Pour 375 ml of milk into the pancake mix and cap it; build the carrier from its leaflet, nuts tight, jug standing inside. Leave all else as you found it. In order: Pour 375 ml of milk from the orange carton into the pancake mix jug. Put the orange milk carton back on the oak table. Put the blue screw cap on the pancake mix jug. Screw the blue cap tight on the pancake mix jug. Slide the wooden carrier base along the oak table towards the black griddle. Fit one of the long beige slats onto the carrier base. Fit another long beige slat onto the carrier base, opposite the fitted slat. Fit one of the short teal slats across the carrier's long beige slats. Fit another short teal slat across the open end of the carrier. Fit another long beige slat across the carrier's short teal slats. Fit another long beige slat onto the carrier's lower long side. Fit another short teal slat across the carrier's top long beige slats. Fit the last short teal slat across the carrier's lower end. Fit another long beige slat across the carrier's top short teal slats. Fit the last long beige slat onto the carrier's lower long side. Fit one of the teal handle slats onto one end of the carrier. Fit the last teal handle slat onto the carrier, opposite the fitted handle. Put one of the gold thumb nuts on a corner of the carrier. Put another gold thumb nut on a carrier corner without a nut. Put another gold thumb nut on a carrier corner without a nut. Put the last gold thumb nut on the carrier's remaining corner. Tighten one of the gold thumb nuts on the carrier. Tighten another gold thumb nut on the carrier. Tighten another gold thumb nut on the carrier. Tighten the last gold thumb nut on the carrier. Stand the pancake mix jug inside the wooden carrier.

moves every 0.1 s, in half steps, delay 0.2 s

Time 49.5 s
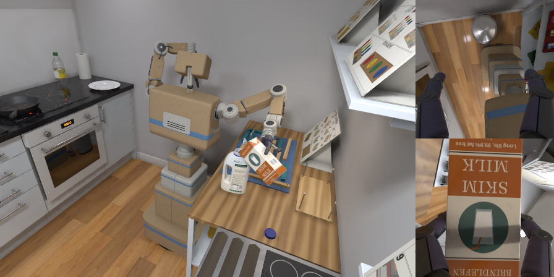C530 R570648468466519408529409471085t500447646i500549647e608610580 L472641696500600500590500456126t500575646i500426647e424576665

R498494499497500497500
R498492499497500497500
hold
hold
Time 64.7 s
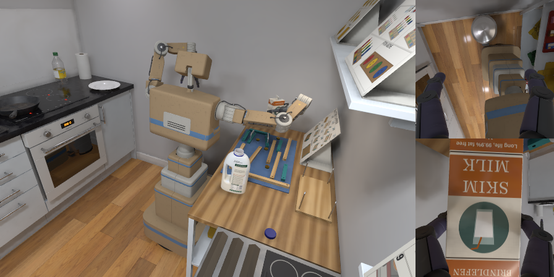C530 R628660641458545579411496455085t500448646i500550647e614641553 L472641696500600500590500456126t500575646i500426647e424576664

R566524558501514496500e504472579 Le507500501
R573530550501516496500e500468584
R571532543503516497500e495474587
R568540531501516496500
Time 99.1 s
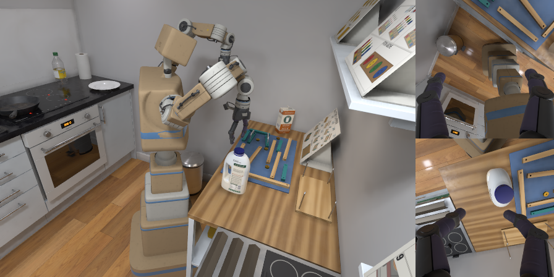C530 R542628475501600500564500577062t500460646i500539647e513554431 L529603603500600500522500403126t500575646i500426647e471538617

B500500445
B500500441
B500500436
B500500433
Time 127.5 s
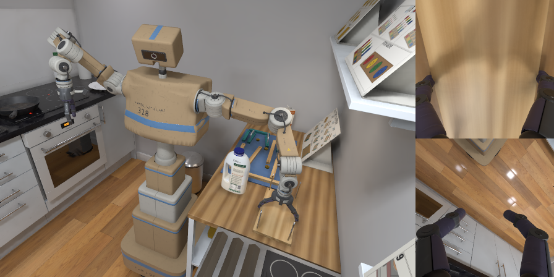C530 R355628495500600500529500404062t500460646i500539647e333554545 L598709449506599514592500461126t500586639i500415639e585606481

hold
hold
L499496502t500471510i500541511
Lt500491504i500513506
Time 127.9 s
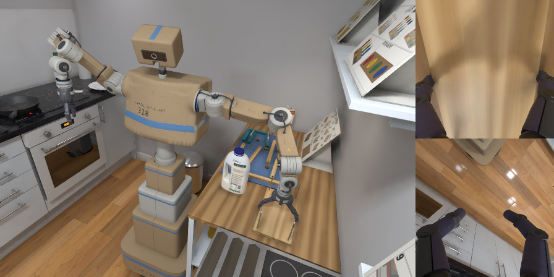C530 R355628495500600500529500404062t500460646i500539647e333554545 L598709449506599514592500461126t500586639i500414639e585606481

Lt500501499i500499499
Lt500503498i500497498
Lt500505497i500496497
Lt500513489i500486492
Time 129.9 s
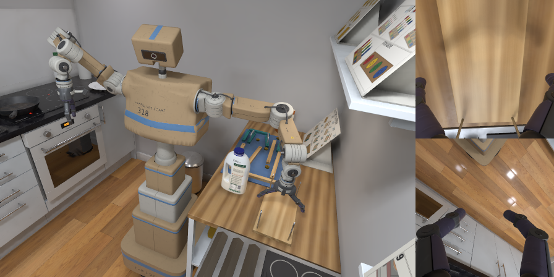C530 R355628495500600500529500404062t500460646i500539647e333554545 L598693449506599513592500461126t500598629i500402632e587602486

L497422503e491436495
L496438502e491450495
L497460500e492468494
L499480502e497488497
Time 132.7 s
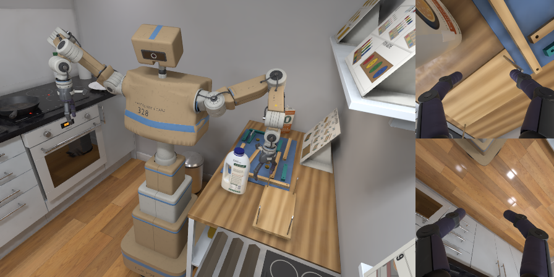C530 R355628495500600500529500404062t500460646i500539647e333554545 L583682484503600505581495558073t500547646i500457647e583575520

L530524593493434502500t500497500i500512500e473498563
L534520581493438502500t500491500i500510500e476476529
L523508548497462500500t500488500i500505500e486476504
L509500518t500488500i500504500e494488498
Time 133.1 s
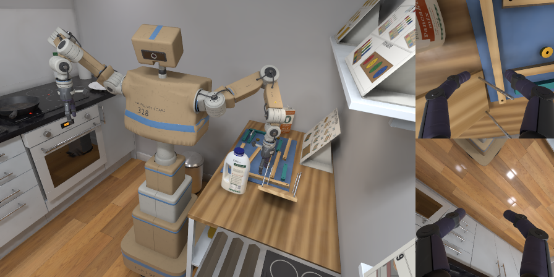C530 R355628495500600499529500404062t500460646i500539647e333554545 L587687503500600501546499589054t500540646i500470647e578575536

L502498501500498500500t500497499i500507498e500500500
Lt500488496i500522492
Lt500496499i500506498
Lt500487497i500514495
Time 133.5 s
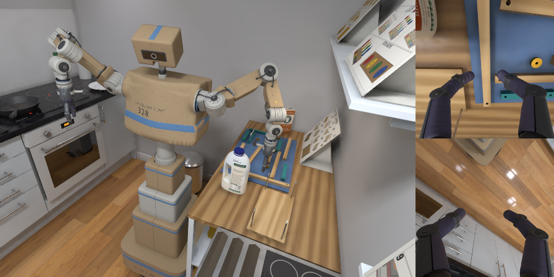C530 R355628495500600500529500404062t500460646i500539647e333554545 L590688507500600500536500593035t500528646i500477646e576573537

Lt500503502i500488504
hold
L500498500
hold
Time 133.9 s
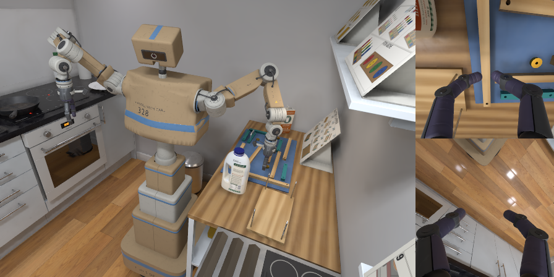C530 R355628495500600500529500404062t500460646i500539647e333554545 L590688507500600500536500593019t500521644i500485644e576573537

hold
hold
L496528505e514510480
L495560506e529526462
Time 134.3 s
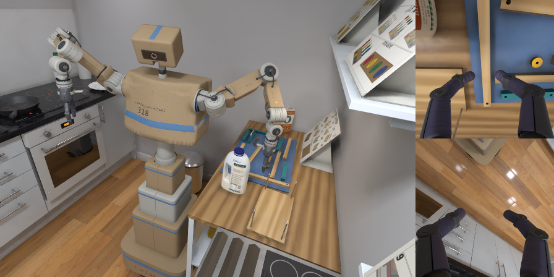C530 R355628495500600500529500404062t500460646i500539647e333554545 L590688507500600500536500593032t500525646i500476646e576573537

L498568506e533534457
L499560504e527540471
L500544503
L499528502
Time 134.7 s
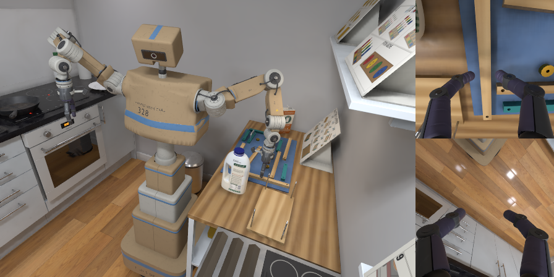C530 R355628495500600500529500404062t500460646i500539647e333554545 L589699508499600501536500593033t500525646i500476646e581577531

L497512503
hold
hold
hold
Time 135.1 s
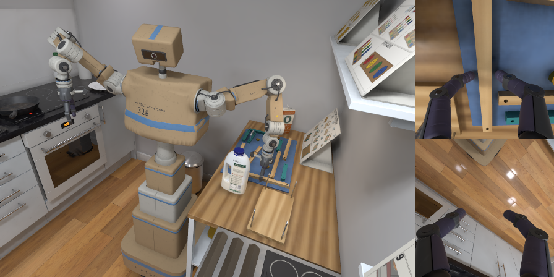C530 R355628495500600500529500404062t500460646i500539647e333554545 L589705508500600500536500593033t500525646i500476646e584583529

hold
Lt500496500i500504500
hold
Li500504500
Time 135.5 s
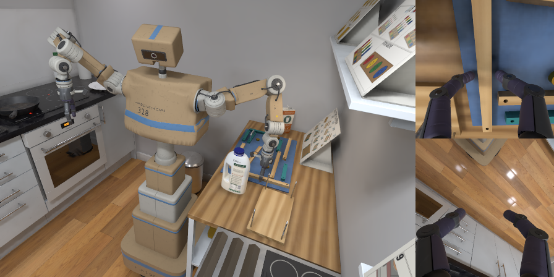C530 R355628495500600500529500404062t500460646i500539647e333554545 L589705508500600500536500593033t500525646i500476646e584583529

Lt500496500i500504500
Lt500496500i500504500
Li500504500
Lt500496500i500504500
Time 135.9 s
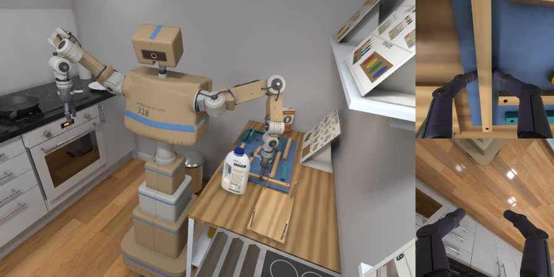C530 R355628495500600500529500404062t500460646i500539647e333554545 L589705508500600500536500593023t500520646i500481646e584583529

Lt500495498i500508497
Lt500482492i500526487
Lt500471484i500541474
L500494500t500469482i500544470
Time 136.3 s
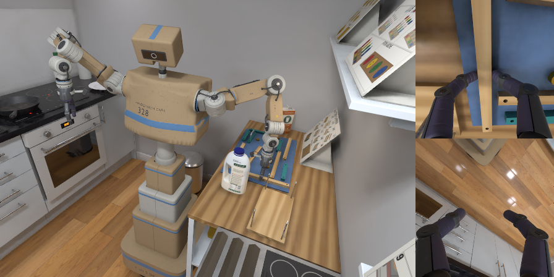C530 R355628495500600500529500404062t500460646i500539647e333554545 L589705508500600500536500593018t500518646i500483646e584583529

L499468502500502500500t500469482i500544470
L500438503500508500500e478440495
L500406503500528500500e463400469
L499386502500550500500e447376442
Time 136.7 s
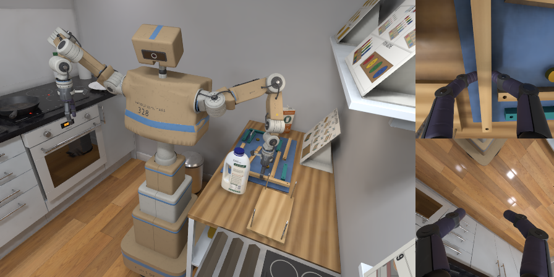C530 R355628495499600500529500404062t500460646i500539647e333554545 L589701508500600501537500593015t500516645i500484645e583581529

L497386497500556500500e439382433
L500402494499550502500e439406433
L506408490499546502500e436420402
L519410469497552500500e433442355
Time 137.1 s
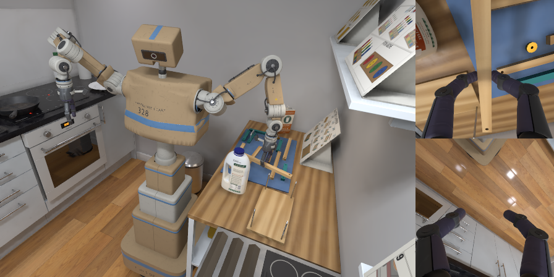C530 R355628495499600500529500404062t500460646i500539647e333554545 L589679508501600501564499577015t500516644i500484645e573559520

L526416441497560500500e438474331
L529454409499564502500e464506363
L524492390499566502500e485522412
L505514382499566502500
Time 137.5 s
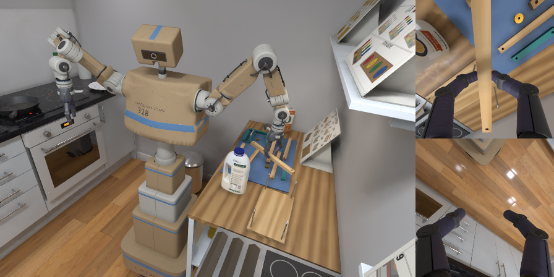C530 R354628495499600500529500404062t500460646i500539647e333554545 L593662499501600501588499547015t500516644i500484645e560546492

L478520383499566502500
L448522391497564500500e473506454
L427522400497564500500e476498472
L417520418498560499500e487492497
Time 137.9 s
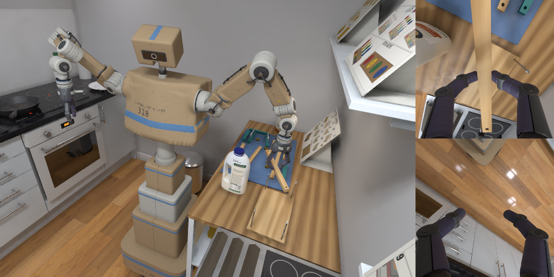C530 R355628495499600500529500404062t500460646i500539647e333554545 L592666475500600501600500502015t500516644i500484645e556551476

L422518435498554499500e494494500
L450510463497534500500e496498499
Le498500499
hold
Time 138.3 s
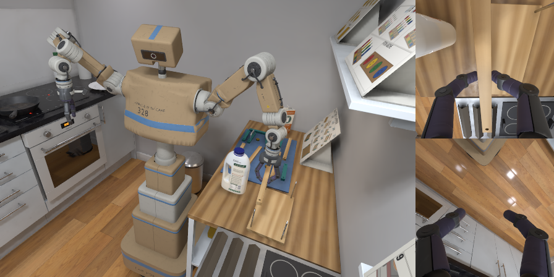C530 R354628495500600500529500404062t500460646i500539647e333554545 L577671458501600501593500463015t500516644i500484645e553550473

hold
hold
hold
hold
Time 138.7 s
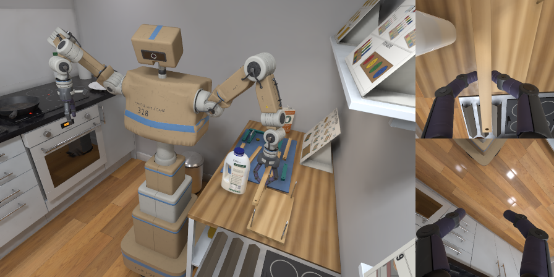C530 R355628495500600500529500404062t500460646i500539647e333554545 L576671458500600500592500461015t500516644i500484645e553550473

hold
L504510498502502501500e517512501
L509524492500504503500e536524504
L506526492e536524504
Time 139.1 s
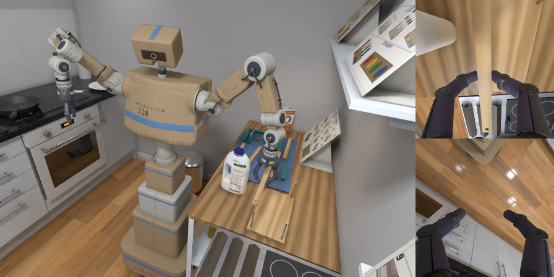C530 R355628495500600500529500404062t500460646i500539647e333554545 L576671458500600500592500461015t500516644i500484645e553550473

L503520497e526518503
L499514502e520514504
L497512503e517512504
Le509508502
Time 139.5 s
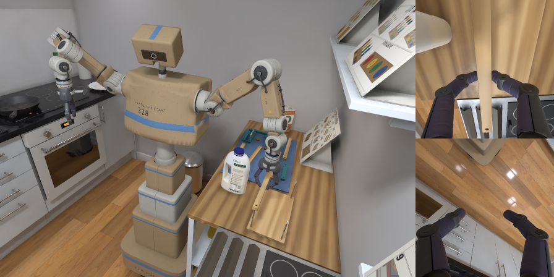C530 R355628495500600500529500404062t500460646i500539647e333554545 L577677456499600500591501459015t500516644i500484645e559554474

L500500503
hold
hold
L499506502
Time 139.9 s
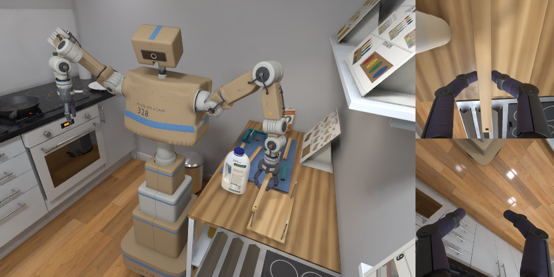C530 R355628495500600500529500404062t500460646i500539647e333554545 L577678456499600500591501459015t500516644i500484645e561556475

L497516503
hold
L500502503
hold
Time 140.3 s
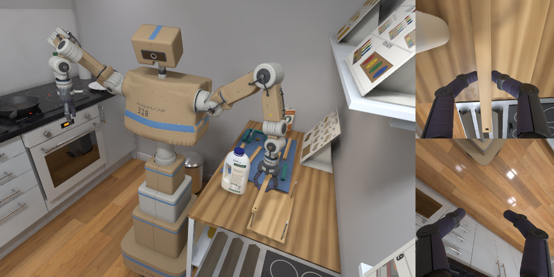C530 R355628495500600500529500404062t500460646i500539647e333554545 L577680456499600500591501459015t500516644i500484645e562557474

hold
L497518503
L497540503
L500550503
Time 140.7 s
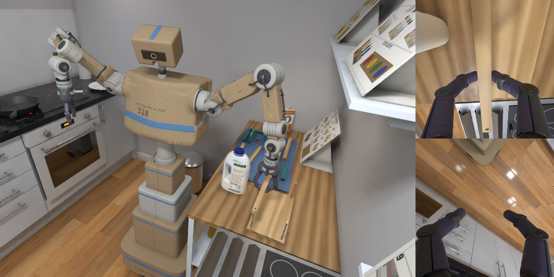C530 R355628495500600500529500404062t500460646i500539647e333554545 L577681456499600500591501459015t500516644i500484645e563558474

L502550501
L499548502
L497550503
L497548503
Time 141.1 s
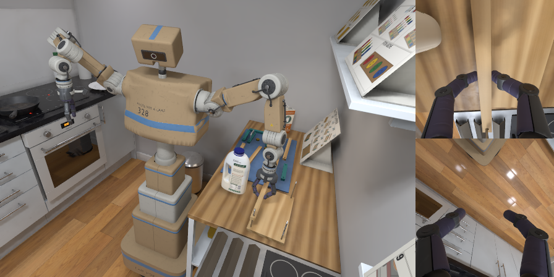C530 R355628495500600500529500404062t500460646i500539647e333554545 L577692456499600501591501459015t500516644i500484645e568566471

L500546503
L500530503
L499516502
hold
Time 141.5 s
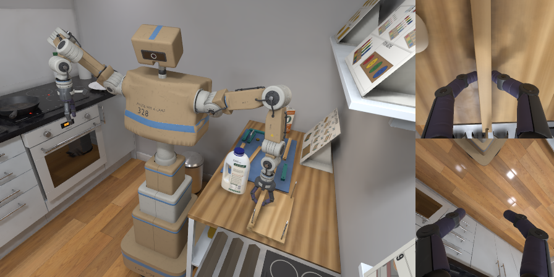C530 R355628495500600500529500404062t500460646i500539647e333554545 L577702456499600501591502459015t500516644i500484645e573576469

hold
hold
hold
Lt500484493i500525488
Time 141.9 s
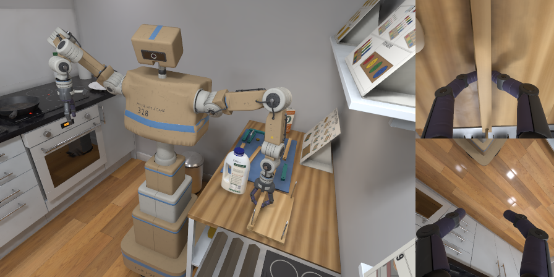C530 R355628495500600500529500404062t500460646i500539647e333554545 L577704456499600500591501459015t500516644i500484645e574578469

L499496502t500501500i500501500
Lt500502500i500498500
Lt500504500i500496500
Lt500505500i500494500
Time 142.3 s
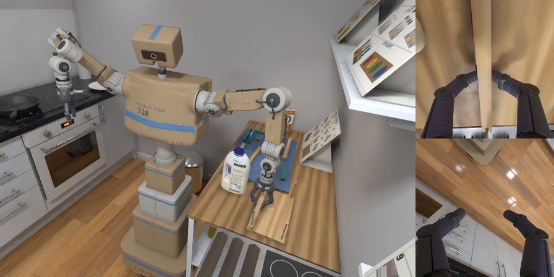C530 R355628495500600500529500404062t500460646i500539647e333554545 L577703456499600500591501459018t500517645i500483646e574578469

Lt500507501i500494501
L499492504t500504501
L499472504500502500500e484474494
L503448505500504500500t500501501
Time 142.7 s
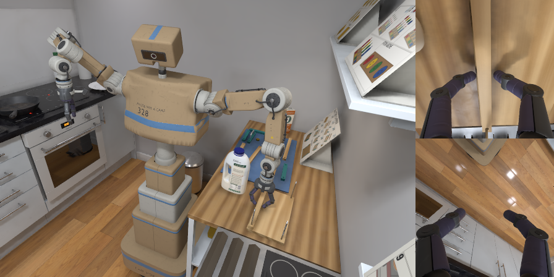C530 R355628495500600500529500404062t500460646i500539647e333554545 L577703456499600500591501459029t500523645i500477646e574578469

L520426520500508500500
L540418539500514500500
L562428557500518500500
L577444567500518500500
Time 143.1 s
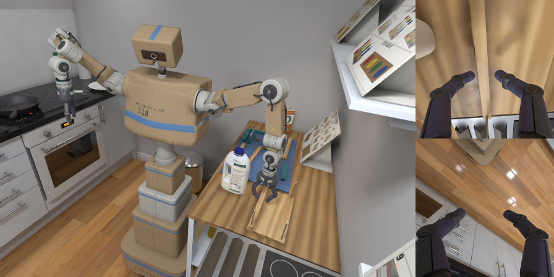C530 R355628495500600500529500404062t500460646i500539647e333554545 L580693458499600500590501456033t500525646i500476647e570570470

L584454571500518500500
L586458575500520500500
L586462575500520500500
L585466573498518499500
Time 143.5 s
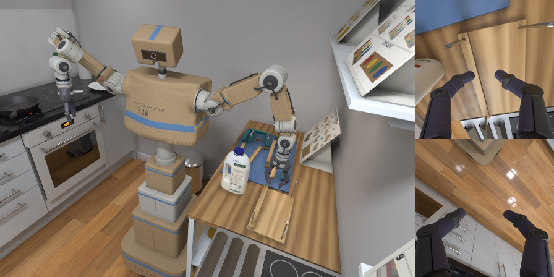C530 R355628495500600500529500404062t500460646i500539647e333554545 L596681472499600500583501444033t500525646i500476647e568561478

L586468575498518499500
L586470578498518499500
L589472577500518500500
L588474576500518500500
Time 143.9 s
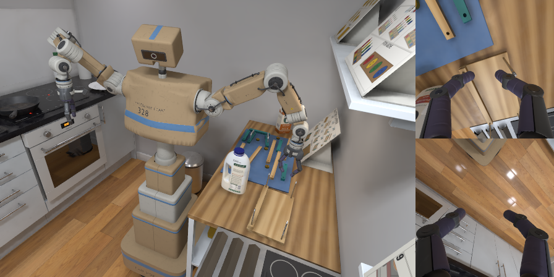C530 R355628495500600500529500404062t500460646i500539647e333554545 L614675487499600499574500433033t500525646i500476647e573562485

L585478573500518497500
L576482569500516497500
L547488544500510497500
hold
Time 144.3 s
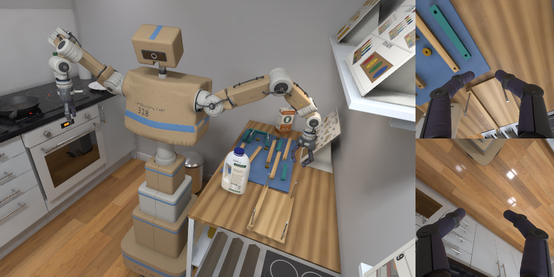C530 R355628495500600500529500404062t500460646i500539647e333554545 L632670502499600499565500424033t500525646i500476647e580569496

hold
hold
L499496502500500500500
B500500501
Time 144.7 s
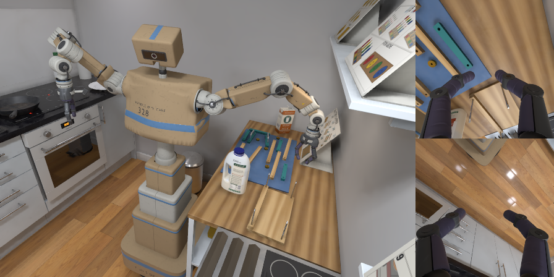C530 R355628495500600500529500404062t500460646i500539647e333554545 L636669505500600499563499422033t500525646i500476647e582572500

B502499508
L499498502 B507498520
B512497535
B516496548
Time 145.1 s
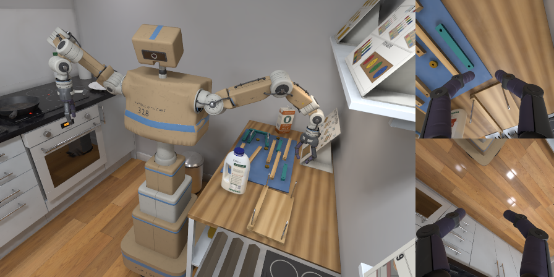C530 R355628493499600500531500405062t500460646i500539647e332554544 L636670508499600499564499423033t500525646i500476647e582572501

B520495561
B523495569
B526495576
B526495577
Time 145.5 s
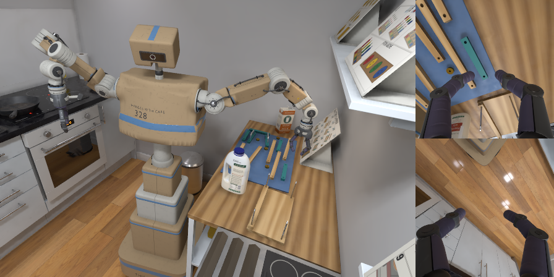C530 R358628473500600500544500410062t500460646i500539647e329554523 L635669529500600499574499433033t500525646i500476647e583572513

B525495575
B524494572
B522495565
B518496553
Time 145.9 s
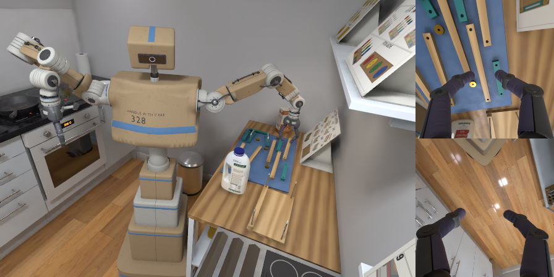C530 R370628445500600500563500422062t500460646i500539647e330554488 L627670559500600499587499451033t500525646i500476647e580572532

B513497540
B509498526
hold
hold
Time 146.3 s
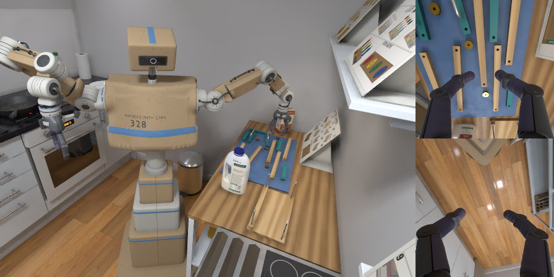C530 R380628428500600500573500432062t500460646i500539647e335554462 L618669577500600499593499464033t500525646i500476647e575572545

hold
hold
hold
hold
